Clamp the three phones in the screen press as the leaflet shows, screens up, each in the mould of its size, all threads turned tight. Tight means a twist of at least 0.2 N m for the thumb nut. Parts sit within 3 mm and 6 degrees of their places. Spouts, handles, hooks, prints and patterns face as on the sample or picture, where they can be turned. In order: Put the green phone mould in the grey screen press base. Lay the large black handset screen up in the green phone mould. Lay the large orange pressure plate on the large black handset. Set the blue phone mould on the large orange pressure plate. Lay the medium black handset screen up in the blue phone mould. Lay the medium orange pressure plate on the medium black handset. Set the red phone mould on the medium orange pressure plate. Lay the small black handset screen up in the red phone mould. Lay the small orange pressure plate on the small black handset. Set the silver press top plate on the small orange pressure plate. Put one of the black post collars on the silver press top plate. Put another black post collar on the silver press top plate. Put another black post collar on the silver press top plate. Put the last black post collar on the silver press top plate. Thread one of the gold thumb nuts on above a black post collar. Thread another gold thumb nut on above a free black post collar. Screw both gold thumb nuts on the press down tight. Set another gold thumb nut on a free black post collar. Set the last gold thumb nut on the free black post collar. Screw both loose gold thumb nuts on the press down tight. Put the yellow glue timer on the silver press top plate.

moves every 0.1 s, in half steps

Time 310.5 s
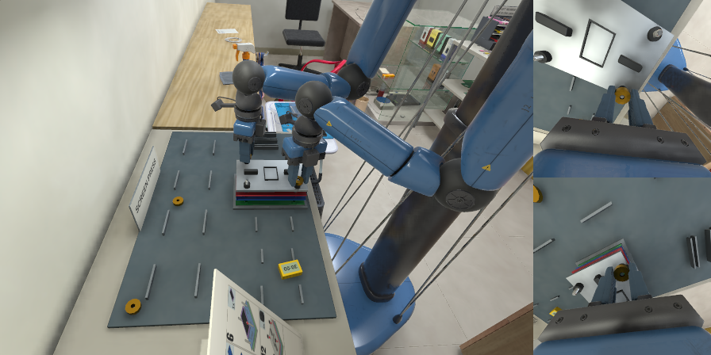C542 R492621405500600500521500598026e564575438 L528621382500600500594500534026e593578339

R500500500500610500500 L500500500500610500500
R500500500500610500500 L500500500500610500500
R502500501500608500500 L500500500501610498500
R502502501500608500500 L500500500501610498500
R502502501500610500500 L500500500501610498500
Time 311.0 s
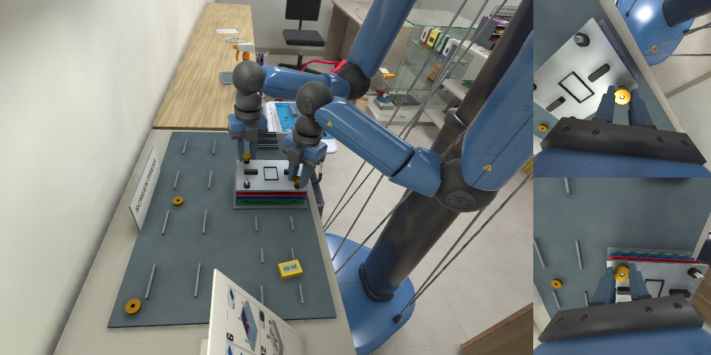C542 R492621405500600500598500520026e564575438 L528621382500600500568500427026e593578339

R502502501500610500500 L500500500501610498500
R502502501500610500500 L500500500500610500500
R502502501500610500500 L500500500500610500500
R502502501500610500500 L500500500500610500500
R502502501500610500500 L500500500500610500500
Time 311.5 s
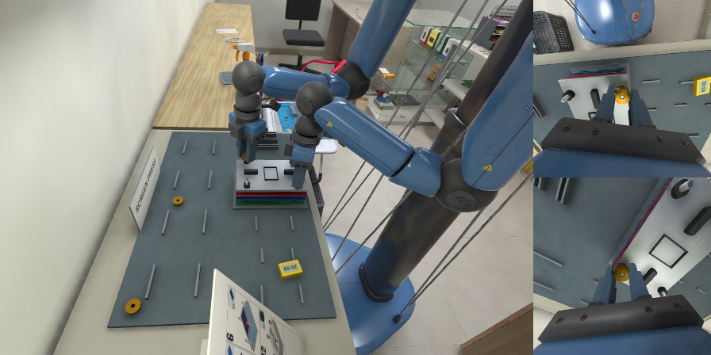C542 R492621405500600501566500425026e564575438 L528621382500600500470500405026e593578339

R502502501500610500500 L500500500500610500500
R502502501499610502500 L500500500500608500500
R502502501499610502500 L500500500500610500500
R502502501500610500500 L500500500500610500500
R502502501498610499500 L500500500500610500500
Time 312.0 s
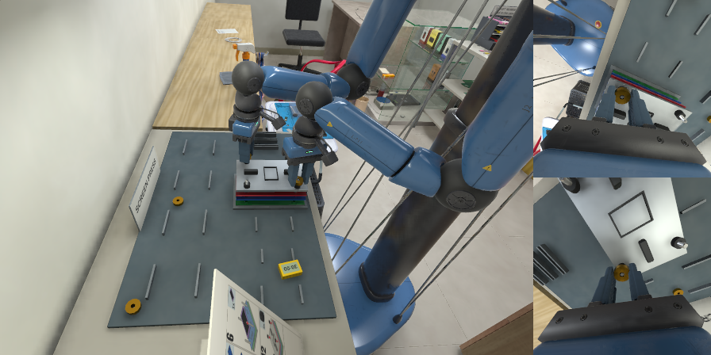C542 R492621405500600501466501406026e564575438 L528621382500600500402500479026e593578339

R502502501499610502500 L500500500500610500500
R502502501499610502500 L500500500500610500500
R502502501499610502500 L500500500498610499500
R502502501499610502500 L500500500498610499500
R502502501499610502500 L500500500501610498500
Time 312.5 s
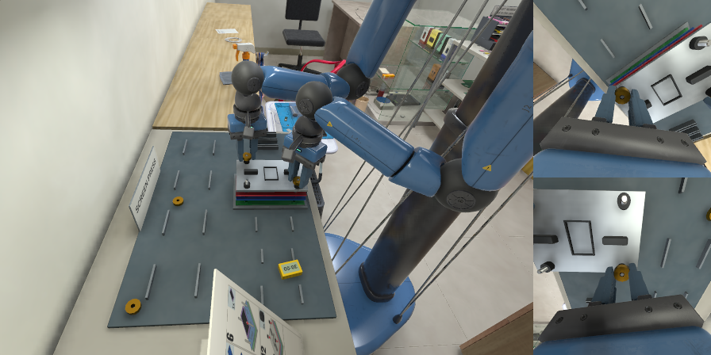C542 R492621405500600500401500483026e564575438 L528621382500600500434500575026e593578339

R500502500499610502500 L500500500501610498500
R500502500499610502500 L500500500500610500500
R500502500499610502500 L500500500500610500500
R500502500501602503500 L500500500500602500500
R500502500502564501500 L500500500500562500500
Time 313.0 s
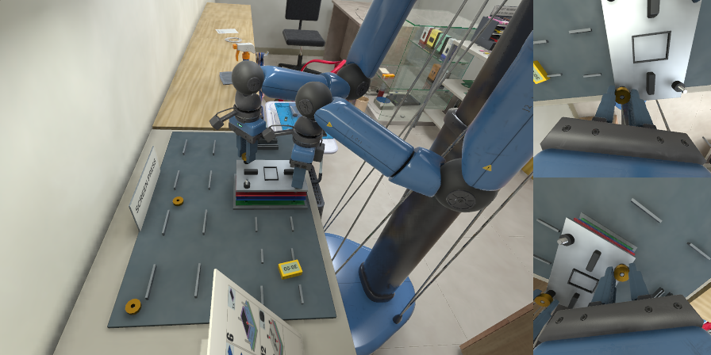C542 R492622405500600500435500576026e564575438 L528621382500600500531500595026e593578339

L500500500500522500500
hold
hold
R500502500500500500510 L500500500500500500510
hold
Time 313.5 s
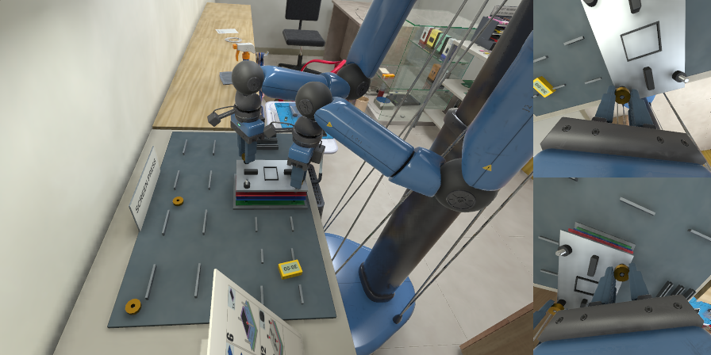C542 R493622405500600500443500582026e564575438 L528621382500600500540500592026e593578339

hold
hold
hold
hold
R500498500500492500500 L502500501500492500500
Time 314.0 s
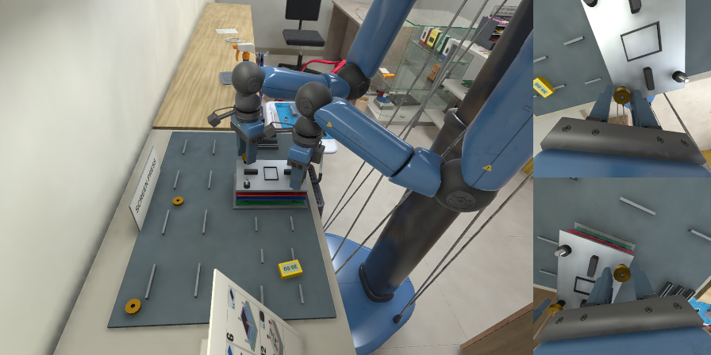C542 R492622405500600500442500582036e564575438 L528622382500600500539500592036e593578339

R500498500500452500500 L502500501500452500500
R500500500500412500500 L500500500500412500500
R500500500500394500500 L500500500498394499500
R500500500500390500500 L500500500498390499500
R500500500500390500500 L500498500499390502500
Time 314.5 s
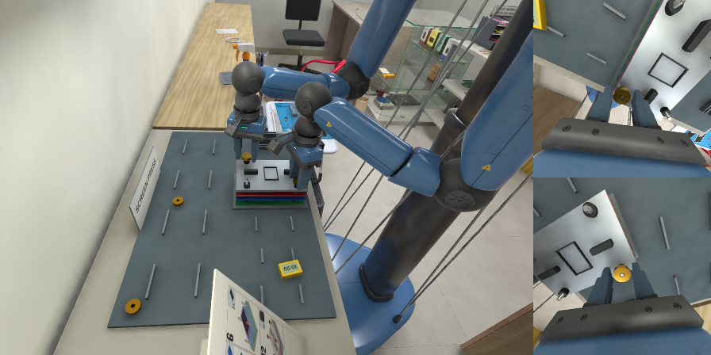C542 R492622405500600500400500508036e564575438 L528622382501600499455501589036e593578339

R502500501500390500500 L500498500499390502500
R502498501500390500500 L500500500500390500500
R500498500500390500500 L500500500500390500500
R500500500500390500500 L500500500500390500500
R500500500500390500500 L500500500500390500500
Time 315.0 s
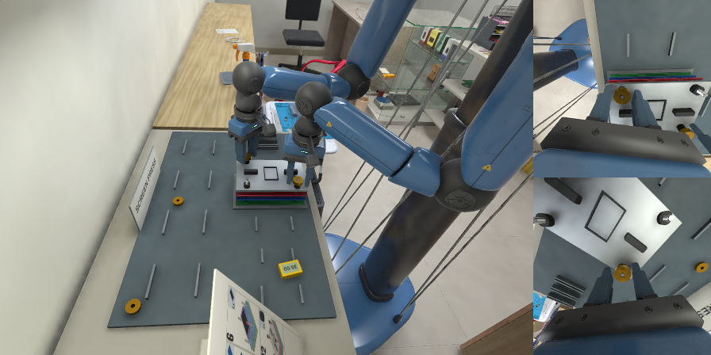C542 R493622405500600500444500417036e564575438 L528622382500600500400500504036e593578339

R500500500500390500500 L500500500500390500500
R500500500500390500500 L500500500500390500500
R500500500500390500500 L502500501499390502500
R500500500500390500500 L502500501499390502500
R500498500500390500500 L500498500500390500500
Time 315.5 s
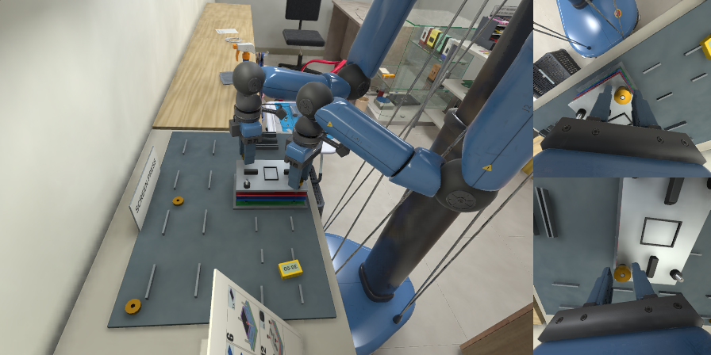C542 R492622405500600500545500411036e564575438 L528622382500600500447499415036e593578339

R500498500500390500500 L500498500500390500500
R500500500500390500500 L500500500500390500500
R500500500500392500500 L500500500500392500500
R500500500500392500500 L500500500500390500500
R500500500502390501500 L500500500500390500500
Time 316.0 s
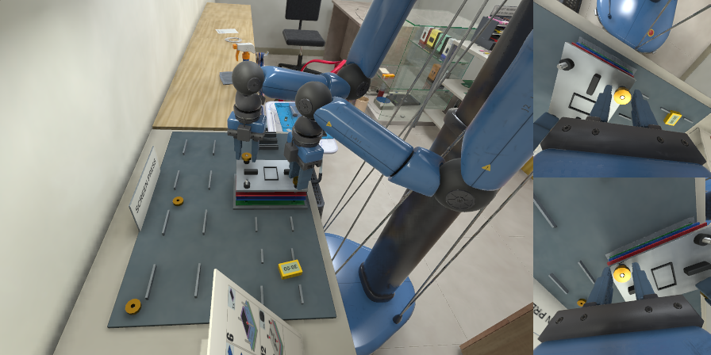C542 R492622405500600500600500495036e564575438 L528622382500600499548499412036e593578339

R500500500502390501500 L500500500500390500500
R501500498500390500500 L500498500500390500500
R501498498500390500500 L500498500499390502500
R502498501500390500500 L500500500499390502500
R502500501500390500500 L502500501500390500500
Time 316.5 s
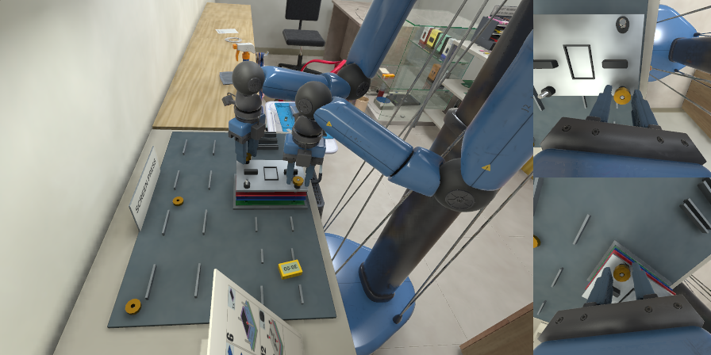C542 R493622405500600500553500585036e564575438 L528622382500600499600500499036e593578339

R500500500500398500500 L500500500500398500500
R500500500500438500500 L500500500500438500500
R500500500500478500500
L500500500500496500500
hold
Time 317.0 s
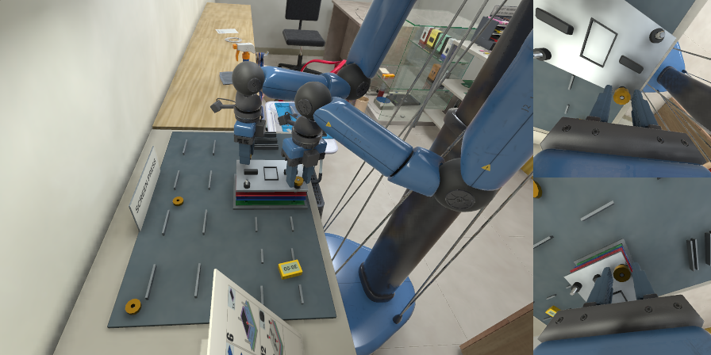C542 R493622405500600500517500599036e564575438 L528622382501600500593500537036e593578339

hold
R500498500500500500480 L500498500500502500479
hold
hold
hold
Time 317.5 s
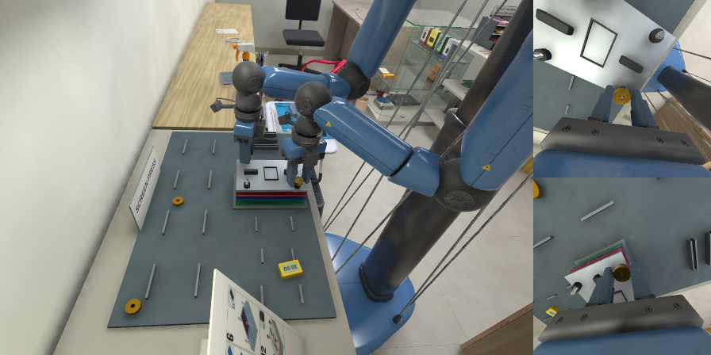C542 R492622405500600500517500599027e564575438 L528621382501600500593499537028e593578339

hold
hold
R500500500500508500500 L500500500500508500500
R500500500500548500500 L500500500500546500500
R500500500500590500500 L500500500500588500500
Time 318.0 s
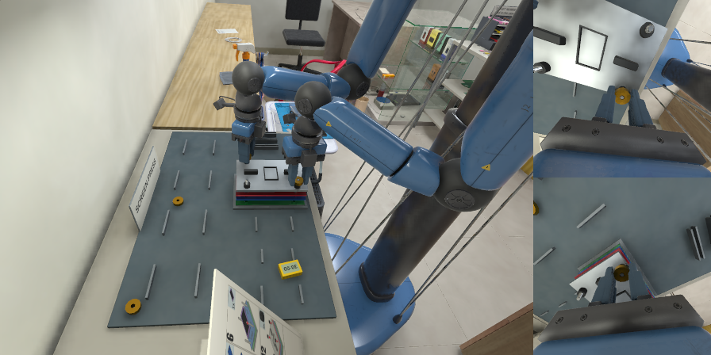C542 R492622405500600500542500591026e564575438 L528622382501600499599499512026e593578339

R500500500500606500500 L500500500500606500500
R502500501500608500500 L500500500500610500500
R502500501500610500500 L500500500500610500500
R502500501500610500500 L500500500501610498500
R502500501500610500500 L500500500501610498500
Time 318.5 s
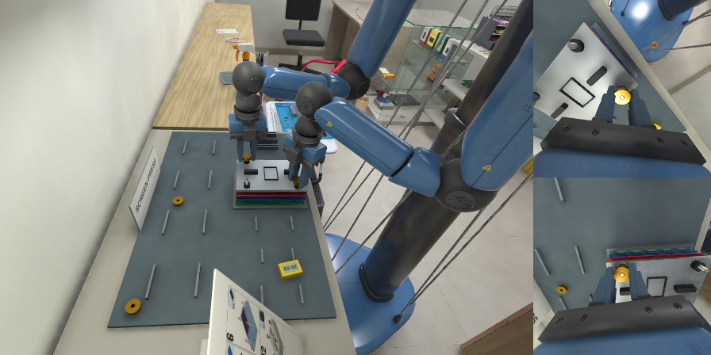C542 R492622405500600500600500509026e564575438 L528622382500600499560499420026e593578339

R502500501500610500500 L500500500501610498500
R502500501500610500500 L500500500501610498500
R502500501500610500500 L500500500500610500500
R502500501500610500500 L500500500500610500500
R502500501500610500500 L499500502500610500500
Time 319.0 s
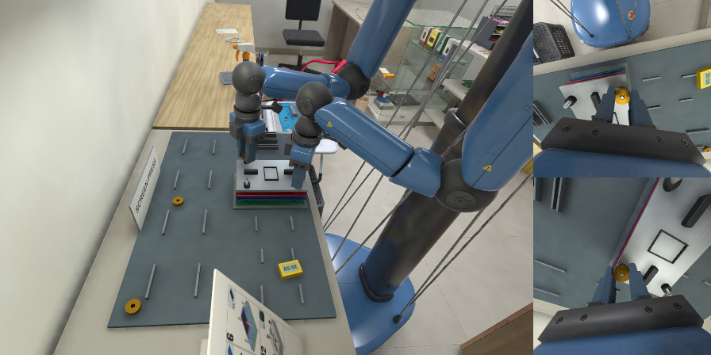C542 R492622405500600500557500418026e564575438 L528622382500600500459500409026e593578339

R502500501500610500500 L499500502500610500500
R502500501500610500500 L499500502500610500500
R502500501500610500500 L499500502501610498500
R502500501500610500500 L499500502501610498500
R502500501500610500500 L499500502501610498500
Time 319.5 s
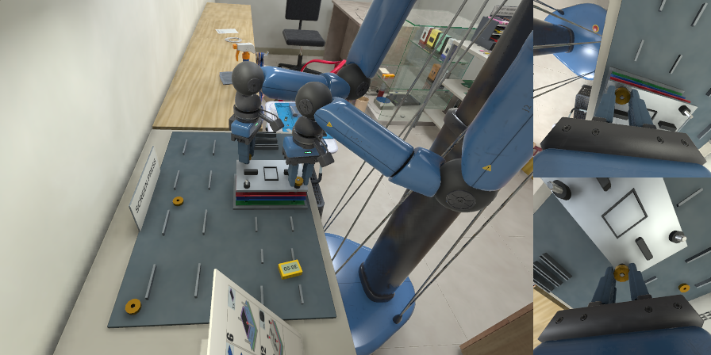C542 R492622405500600500456500410026e564575438 L528622382500600499400500490026e593578339

R502500501500610500500 L501500503501610498500
R502500501500610500500 L501500503501610498500
R502500501500612500500 L501500503501612498500
R502500501500610500500 L501500503501612498500
R502500501500610500500 L502500501501610498500
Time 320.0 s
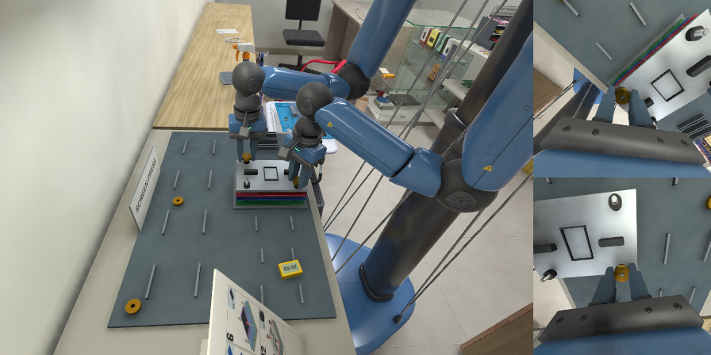C542 R492622405500600500400500494026e564575438 L527622382499600500443500582026e593578339

R500500500500610500500 L502500501501610498500
R500500500500610500500 L502500501499610497500
R500500500500610500500 L502500501499610497500
R500500500500604500500 L502500501498602499500
R500500500500564500500 L502500501498564499500
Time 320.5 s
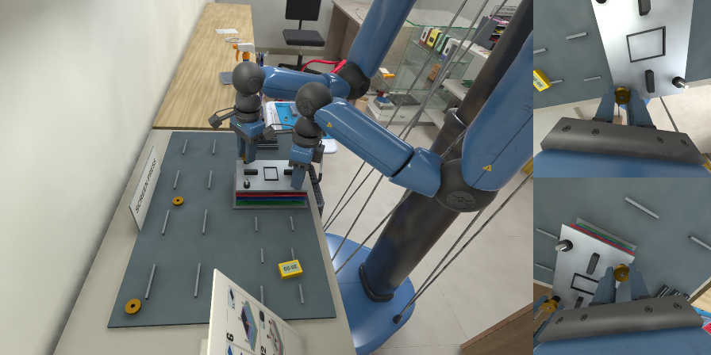C542 R492622405500600500440500580026e564575438 L527622382500600500536500593026e593578339

R500500500500522500500
L502500501500504500500
hold
hold
R500500500500500500510 L502500501500500500510
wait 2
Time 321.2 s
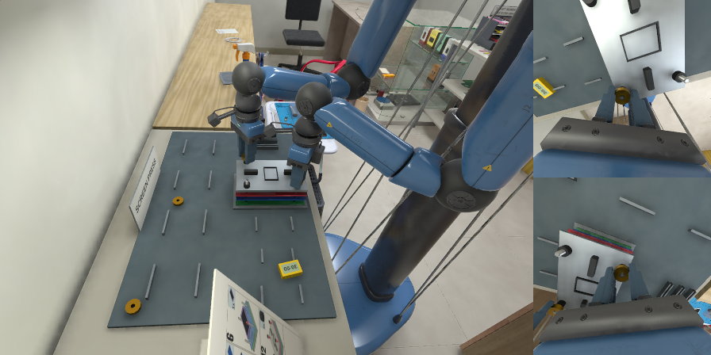C542 R492622405500600500443500582031e564575438 L527622382500600500541500591026e593578339

hold
hold
hold
R500500500500492500500 L500500500500492500500
R500500500500454500500 L500500500500452500500
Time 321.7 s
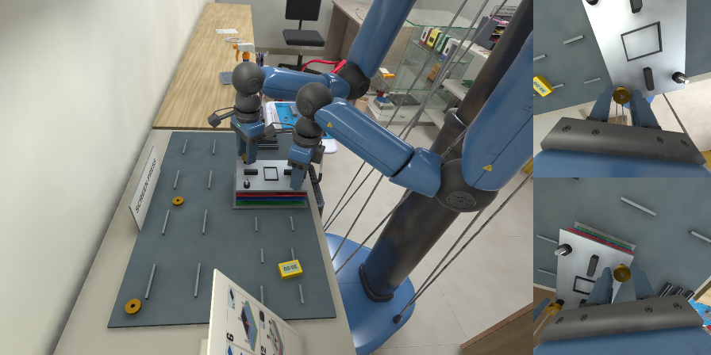C542 R492622405500600500441500581036e564575438 L528622382500600500539500592036e593578339

R500500500500412500500 L500500500500412500500
R502500501500394500500 L500500500500394500500
R502500501500390500500 L500500500500390500500
R500500500500390500500 L500498500500390500500
R500498500500390500500 L500498500498390499500
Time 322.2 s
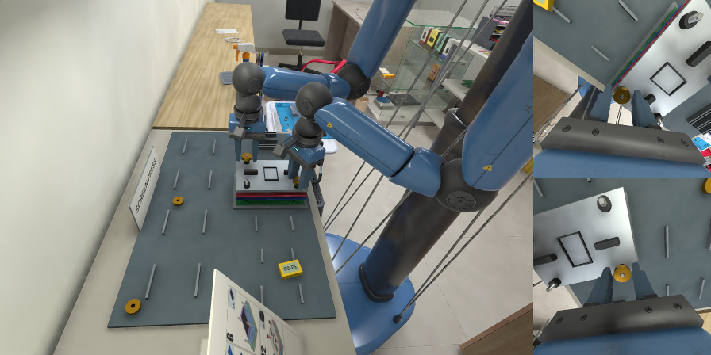C542 R493622405500600500401500488036e564575438 L528622382500600500438500578036e593578339

R500498500500390500500 L500500500498390499500
R500500500500390500500 L500500500500390500500
R500500500500390500500 L500500500499390502500
R500500500500390500500 L500500500499390502500
R500500500500390500500 L500500500500390500500
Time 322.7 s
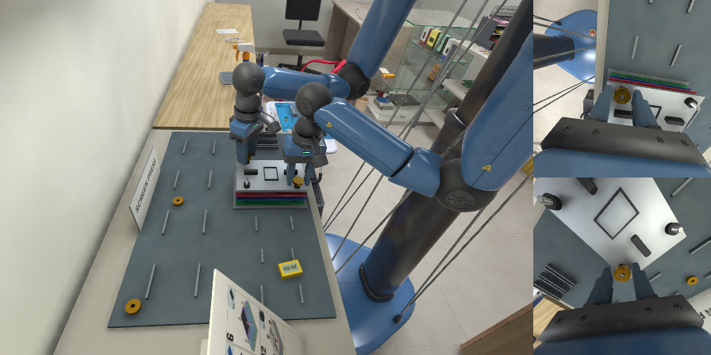C542 R492622405500600500462500407036e564575438 L528622382500600499401500484036e593578339

R500500500500390500500 L501498498500390500500
R500500500500390500500 L500498500500390500500
R500500500500390500500 L500500500500390500500
R502498501500390500500 L500500500500390500500
R502498501500390500500 L502500501500390500500
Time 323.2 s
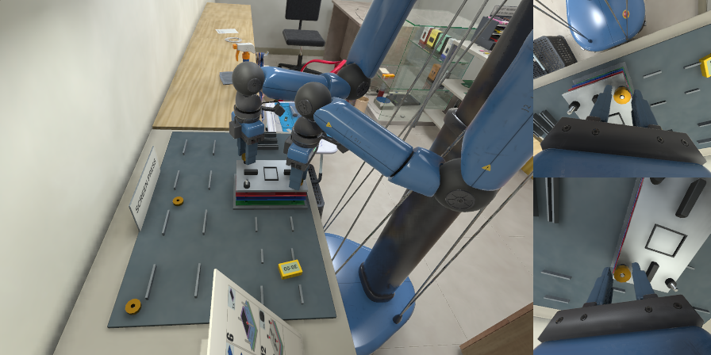C542 R493622405500600500562500422036e564575439 L528622382500600500466500406036e593578339

R500500500500390500500 L502500501500390500500
R500500500500390500500 L500500500499390502500
R500500500502390501500 L500500500499390502500
R500500500502390501500 L500500500500392500500
R501500498500390500500 L500498500500392500500
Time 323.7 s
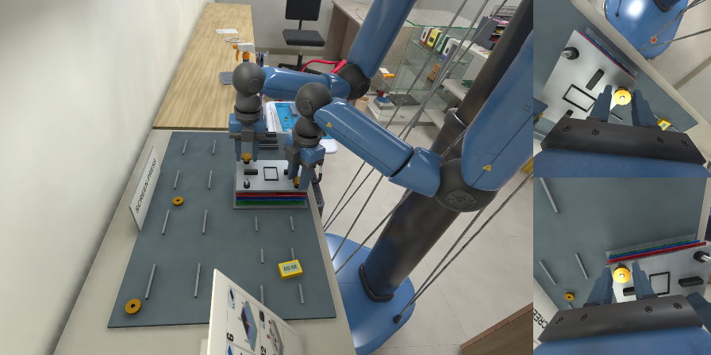C542 R493622405500600500599500516036e564575438 L528622382500600499565499424036e593578339

R501498498500392500500 L500498500500390500500
R500498500500392500500 L500500500500390500500
R500500500500390500500 L500500500500390500500
R500500500500390500500 L500500500499390502500
R500500500500398500500 L500500500499398502500
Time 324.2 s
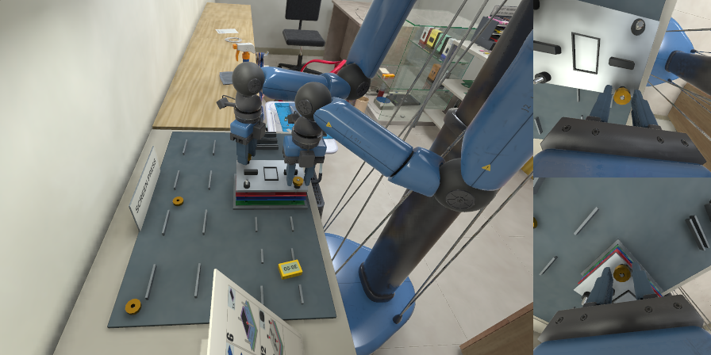C542 R493622405500600500545500589036e564575438 L528622382500600499600500509036e593578339

R500500500500436500500 L500500500500438500500
L500498500500478500500
hold
hold
R500498500500500500480 L502500501500502500479
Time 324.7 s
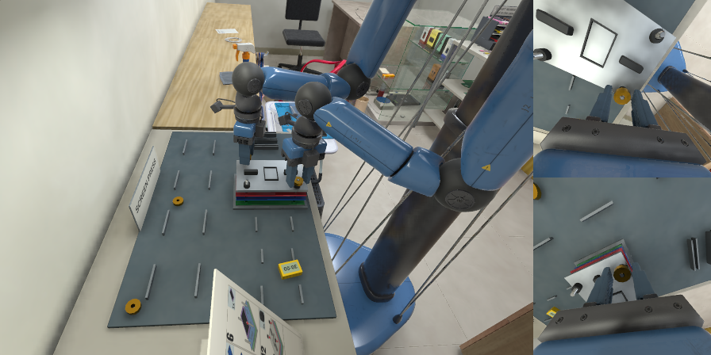C542 R492622405500600500518500598036e564575438 L528622382500600499593500536036e593578339

hold
hold
hold
hold
hold
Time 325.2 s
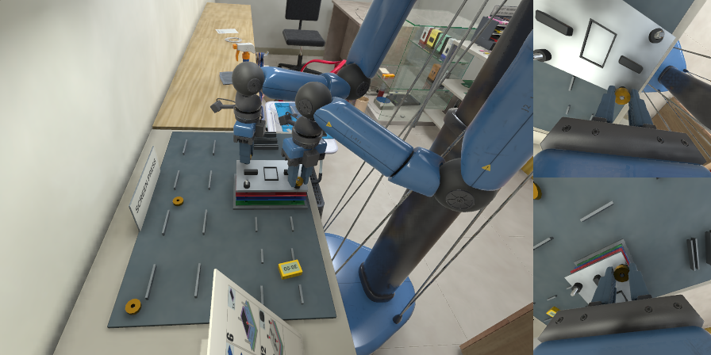C542 R492622405500600500518500598026e564575438 L528622382500600499593500536026e593578339

R502500501500508500500 L501500498500508500500
R502500501500548500500 L501500498500546500500
R502500501500590500500 L501500498500588500500
R502500501500606500500 L501500498501608498500
R502500501500610500500 L501500498501610498500
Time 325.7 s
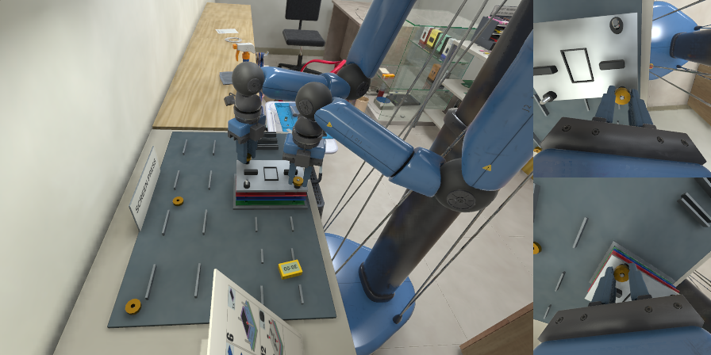C542 R492622405500600500575500566026e564575438 L528622382500600500596500470026e593578339

R502500501500612500500 L500500500500610500500
R502500501500612500500 L500500500500610500500
R502500501500610500500 L500500500500612500500
R502500501500610500500 L500500500500612500500
R502500501500612500500 L500500500500610500500
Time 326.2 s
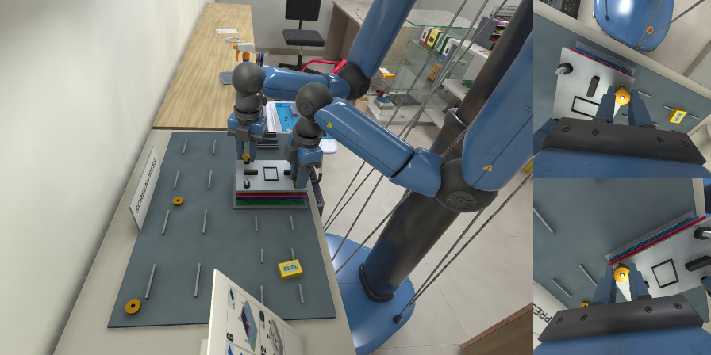C542 R492622405500600500594500467026e564575438 L528622382500600500521500402026e593578339

R500500500500612500500 L500500500500610500500
R500500500500610500500 L500500500500612500500
R502500501500610500500 L500500500500612500500
R502500501500610500500 L500500500500610500500
R502500501500612500500 L499500502500610500500
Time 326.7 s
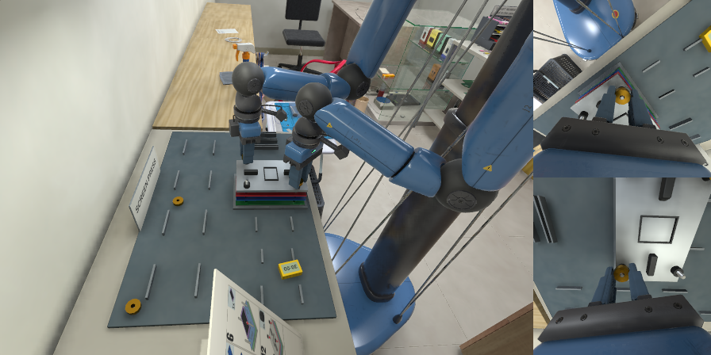C542 R492622405500600500518500402026e564575438 L528622382500600500426500433026e593578339

R502500501500612500500 L499500502500610500500
R500500500500610500500 L499500502500612500500
R500500500500610500500 L499500502500612500500
R500500500500612500500 L499500502500612500500
R500500500500612500500 L502500501500612500500
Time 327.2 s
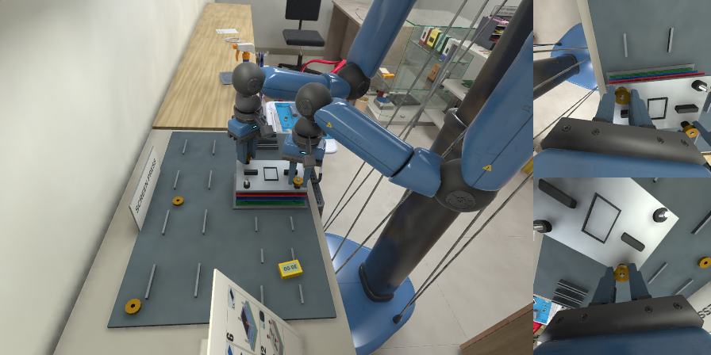C542 R492622405500600500423500436026e564575438 L528622382500600499405500532026e593578339

R502500501500612500500 L502500501501612498500
R502500501500612500500 L502500501501610498500
R500500500500612500500 L502500501501610498500
R500500500500612500500 L502500501500612500500
R500500500500606500500 L502500501500608500500
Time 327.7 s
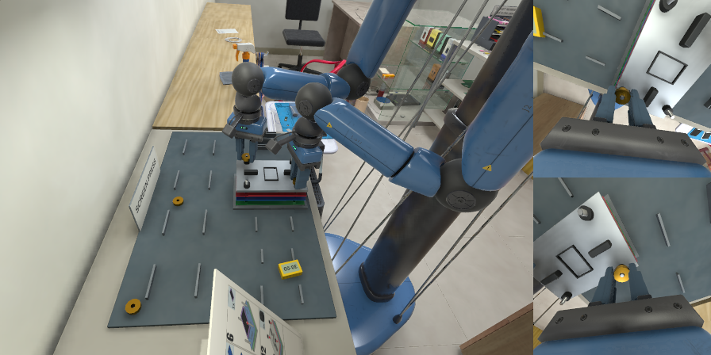C542 R492622405500600500406500535026e564575438 L528622382500600500481500598026e593578339

R500500500500580500500 L502500501501580498500
R500500500500552500500 L502500501501552498500
R500500500500542500500 L502500501500542500500
R500500500500540500500 L502500501500540500500
R500500500500538500500 L502500501500538500500
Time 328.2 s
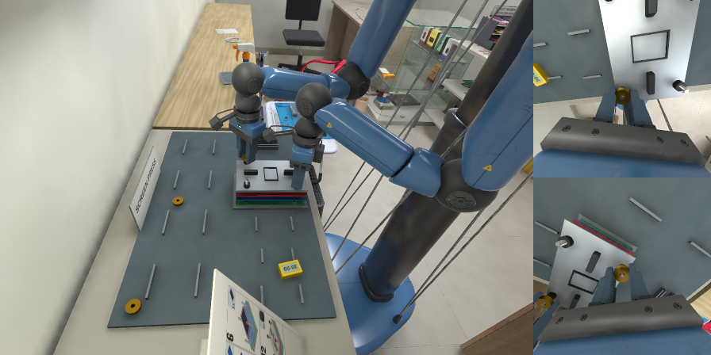C542 R492622405500600500433500574026e564575438 L528622382500600500528500596026e593578339

R500500500500536500500 L502500501500536500500
R500500500500522500500 L502500501500522500500
hold
hold
R500500500500502500510 L502500501500502500510
hold
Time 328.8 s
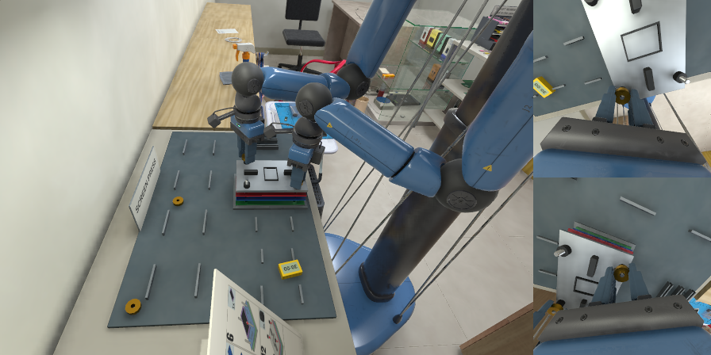C542 R492622405500600500443500582026e564575438 L528622382500600500540500592026e593578339

hold
L500500500
hold
hold
R502500501499494502500 L500500500500492500500
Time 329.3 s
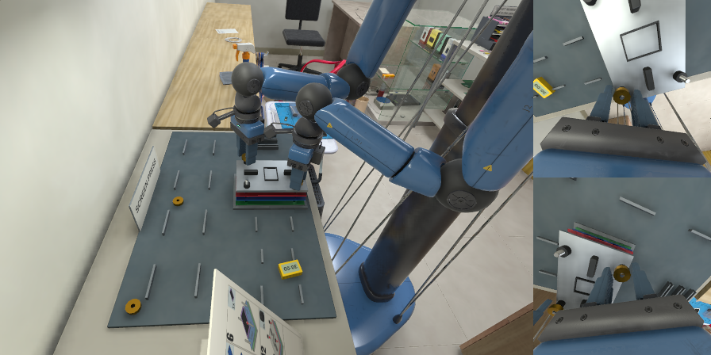C542 R492622405500600500443500582036e564575438 L528622382500600500540500592036e593578339

R502500501500454500500 L500500500500454500500
R500500500500412500500 L500500500500412500500
R498500499500394500500 L500498500500394500500
R500500500500390500500 L500498500500390500500
R500498500500390500500 L500500500500390500500
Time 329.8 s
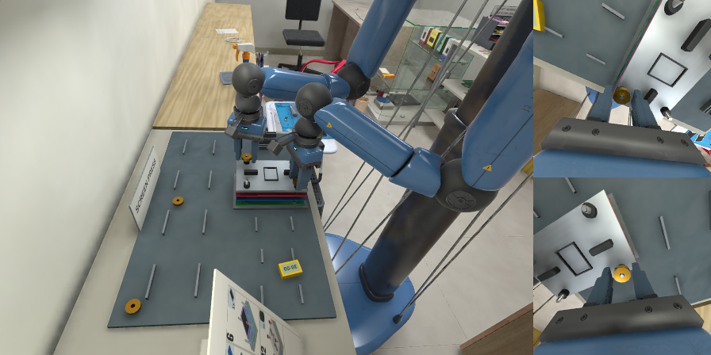C542 R492622405500600500400500509036e564575438 L528622382500600500455500589036e593578339

R502498501500390500500 L500500500500390500500
R500500500500390500500 L500500500500390500500
R500500500500390500500 L502500501500390500500
R500500500500390500500 L502500501500390500500
R500500500500390500500 L500498500500390500500
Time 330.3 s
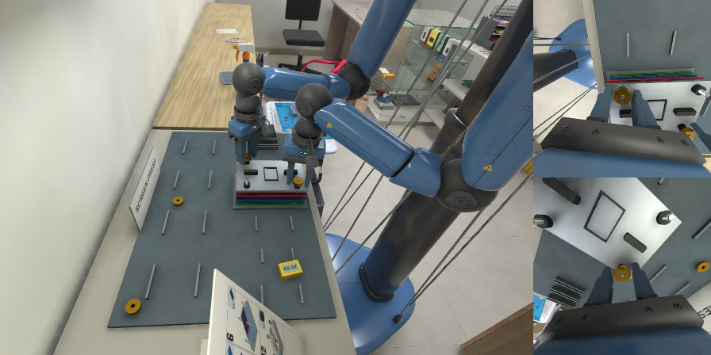C542 R492622405500600500443500418036e564575438 L528622382500600500400500505036e593578339

R500500500500390500500 L500498500500390500500
R500500500500390500500 L500500500500390500500
R500498500500390500500 L500500500500390500500
R500498500500390500500 L500500500498390499500
R500500500500390500500 L500500500500390500500
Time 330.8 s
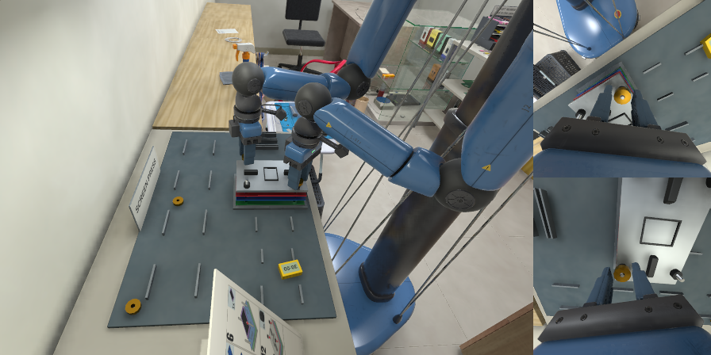C542 R492622405500600500544500410036e564575438 L528622382500600499447500415036e593578339

R500500500500390500500 L500500500500390500500
R501500498500390500500 L501500498500390500500
R503500499502390501500 L500500500500390500500
R502500501502390501500 L500498500500390500500
R500498500500390500500 L500498500500392500500
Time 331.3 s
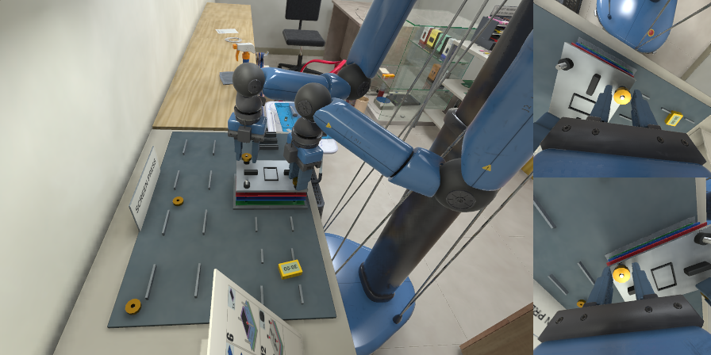C542 R493623405500600500600500494036e565575438 L528622382500600500547500412036e593578339

R500498500500390500500 L502500501499390502500
R500500500500390500500 L502500501499390502500
R500500500500390500500 L500500500500390500500
R500500500500390500500 L500500500500390500500
R500500500500390500500 L500500500500390500500
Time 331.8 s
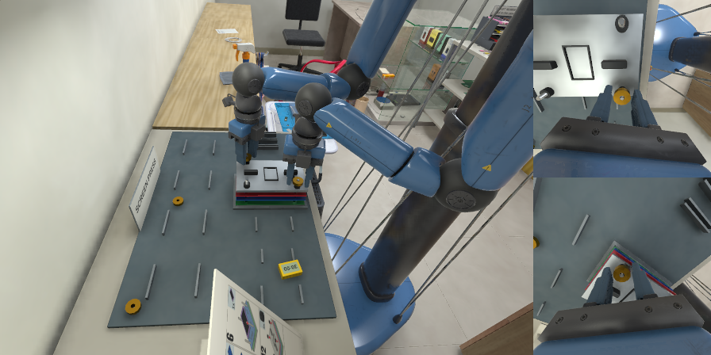C542 R493623405500600500554500584036e564575438 L528622382500600500600500498036e593578339

R500500500500398500500 L500498500500398500500
R500498500500438500500 L500498500500436500500
R500498500500480500500
hold
R500500500500500500500
hold
R500500500500500500480 L500500500500500500480
hold
